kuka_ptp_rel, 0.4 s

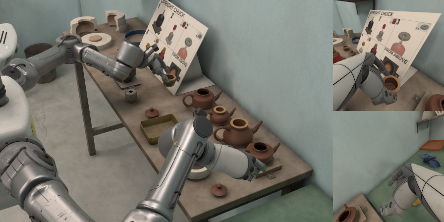R joints 39 93 -19 119 -124 72 -58, 612 -401 1032, 66 35 -67, 48 -88 1, 37, tips 13 14 134, 16 87 136, 7 47 80, -11 43 71. L joints 62 60 -57 126 35 -104 147, 680 246 950, 55 -25 -80, -40 -92 1, 33, tips 13 -16 134, 16 -81 135, 7 -48 69, -11 -45 61. Torso joints 577. Base. Camera 81 -1075 1766, 34 76 -56, 91 -42 -3

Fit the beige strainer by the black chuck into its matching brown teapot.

R: PTP_REL {A1 0.01, A2 0.05, A3 0.03, A4 0.01, A5 0.06, A6 0.01, A7 0.00}
R: GRIP(37.4)
L: PTP_REL {A1 9.11, A2 -7.64, A3 -1.32, A4 -10.78, A5 5.80, A6 4.76, A7 -12.08}
L: GRIP(17.7)
L: SET_ring({ring_x -0.5, ring_y -1.1, ring_z -0.5})
